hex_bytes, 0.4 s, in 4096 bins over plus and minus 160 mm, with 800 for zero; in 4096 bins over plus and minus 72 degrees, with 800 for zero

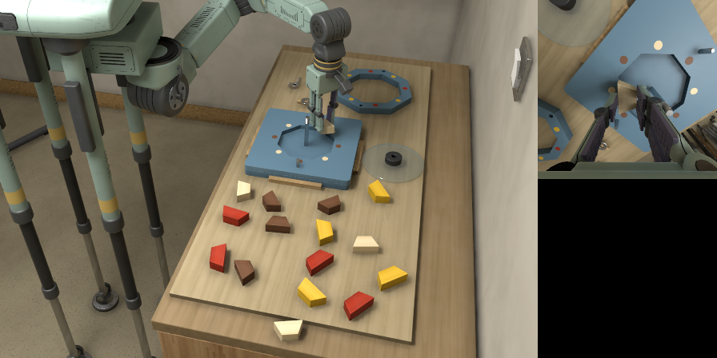R 132 820 1187, 0 100 0, -85 0 -52, 29. Base. Camera 1771, 0 65 76, 100 0 0

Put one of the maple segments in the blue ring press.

80D801851800800800D7B800800800
